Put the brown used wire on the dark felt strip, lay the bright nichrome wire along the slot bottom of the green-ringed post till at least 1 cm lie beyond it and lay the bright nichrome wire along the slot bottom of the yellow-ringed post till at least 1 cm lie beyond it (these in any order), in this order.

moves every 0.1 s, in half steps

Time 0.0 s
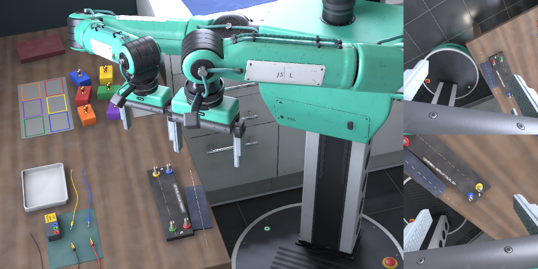C539 R463754561500600499408501540110e419727638 L498708485501600500408501540110e591668490

R502498501500500500493 L503498502
R506510494500490500500
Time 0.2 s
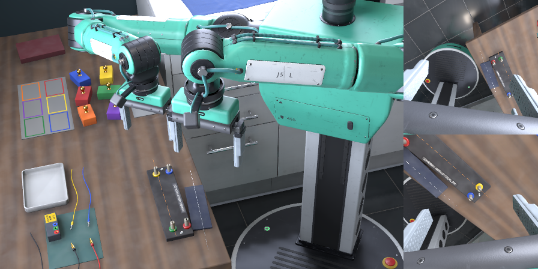C539 R462755561500600499408501539103e419727639 L498708485501600500408501540110e591668490

R510528483500476500486
R512540475500468500500
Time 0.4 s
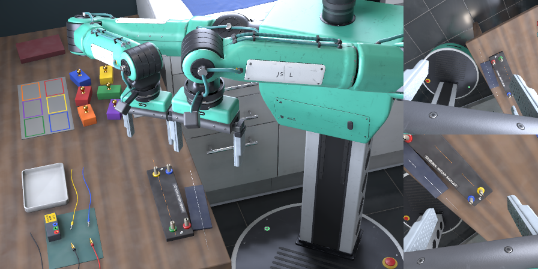C539 R464759559501600500404501529095e419729637 L498708485501600500408501540110e590668490

R512544472500466500493
R513544470499464502500
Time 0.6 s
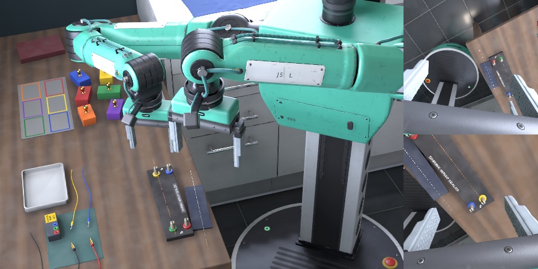C539 R464764555501600500401501516088e418732633 L498709485501600500408501540110e590668490

R512544472499464502492
R512542472500464500500
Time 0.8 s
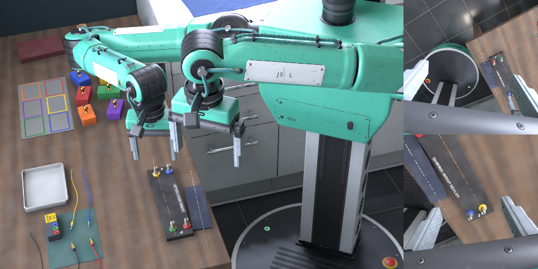C539 R466769552500600500400500503080e418735630 L498708485501600500408501540110e590668490

R512544472500464500494
R512542472500464500500
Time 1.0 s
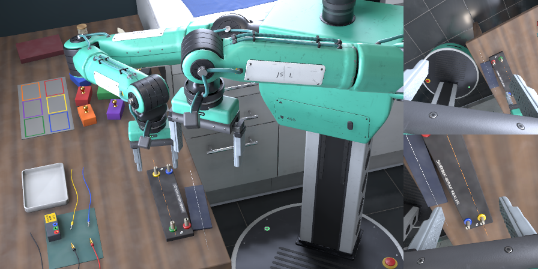C539 R466773549500600500401500489074e418739626 L498708485501600500408501540110e591668490

R512540475500466500500
R510528483499476502500
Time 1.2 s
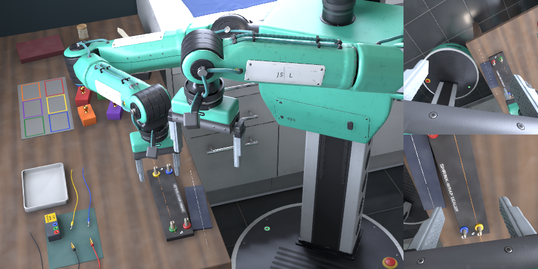C539 R468778546500600500403501477074e418742623 L498708485501600500408501540110e591668490

R507512492
R503500499
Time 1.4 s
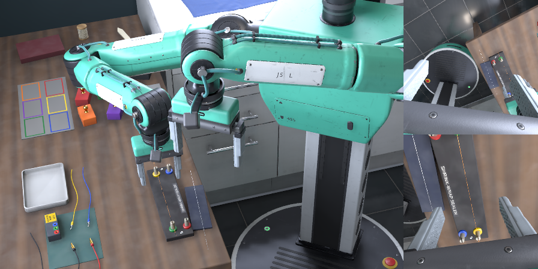C539 R468779546500600500403500475074e418743622 L498708485501600500408501540110e591668490

hold
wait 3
R503496502
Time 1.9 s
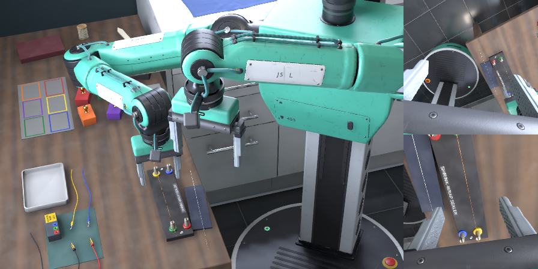C539 R468779546500600500403500475074e418743622 L498708485501600500408501540110e591668490

hold
R504496500
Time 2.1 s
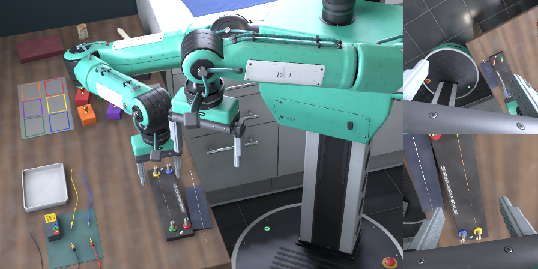C539 R468778546500600500403500476074e418743622 L498708485501600500408501540110e591668490

hold
hold
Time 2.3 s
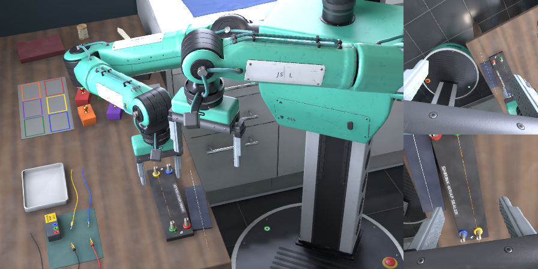C539 R468778546500600500403500476074e418743621 L498708485501600500408501540110e590668490

R501516503500500500473
R499534502500502500460
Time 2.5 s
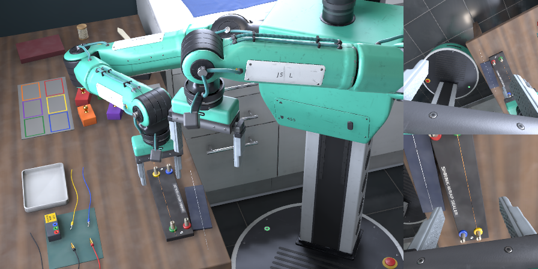C539 R468779546500600500403500476074e418743622 L498708485501600500408501540110e590668490

R497548501500502500460
R500554500500500500465
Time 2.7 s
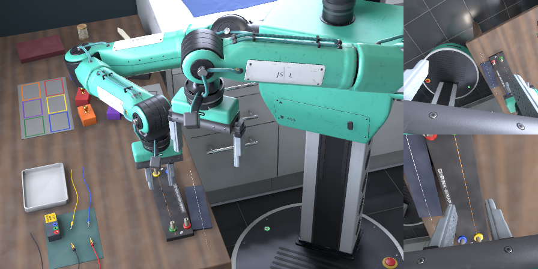C539 R467785546500600500403500476031e418744623 L498708485501600500408501540110e590668490

R502546501
R502530501
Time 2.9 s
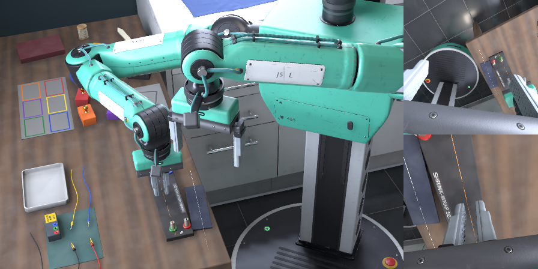C539 R467790546500600500403500476014e419746624 L498708485501600500408501540110e590668490

R503514502
hold
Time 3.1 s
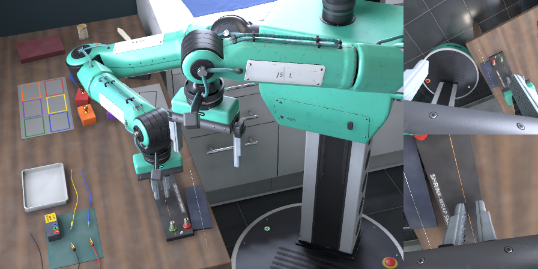C539 R467792546500600500403500476014e419746625 L498708485501600500408501540110e591668490

R502498501
R502498501
hold
R504500500
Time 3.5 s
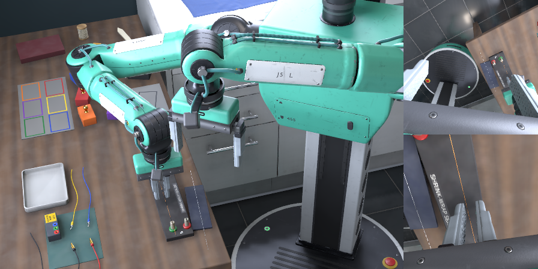C539 R467793546500600500403500476014e419746625 L498708485501600500408501540110e591668490

R507502500
R507502500
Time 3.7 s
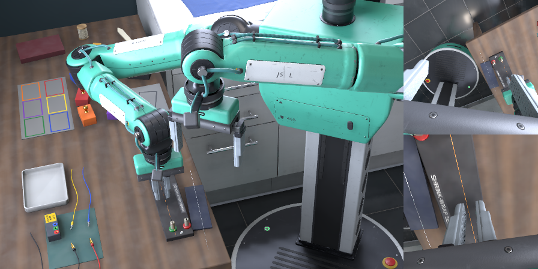C539 R468793546500600500403500476014e419747624 L498708485501600500408501540110e591668490

R506500501
hold
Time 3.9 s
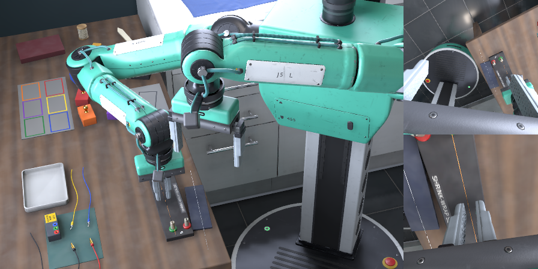C539 R468793546500600500403500476014e419747624 L498708485501600500408501540110e590668490

hold
R502498501500498500486
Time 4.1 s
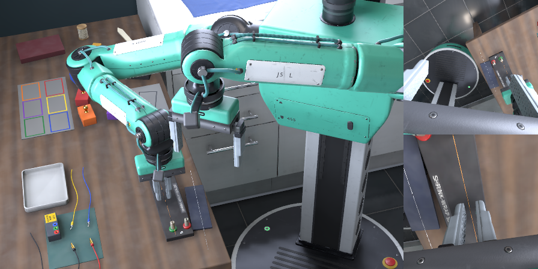C539 R468793546500600500403500476014e419747624 L498708485501600500408501540110e590668490

hold
hold
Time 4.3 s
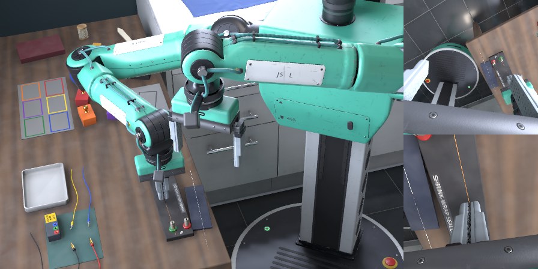C539 R468793546500600500403500475000e419747624 L498708485501600500408501540110e590668490

hold
R503496499
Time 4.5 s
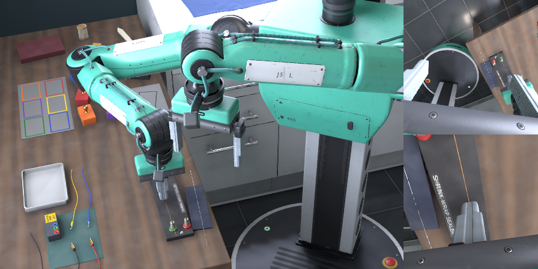C539 R468793546500600500403500475000e419747624 L498708485501600500408501540110e590668490

R504486500
R504476500
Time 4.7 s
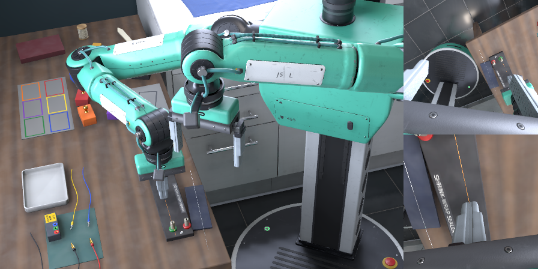C539 R468792546500600500403500475000e419747624 L498708485501600500408501540110e590668490

R515466497500502500500
R530464492500504500500
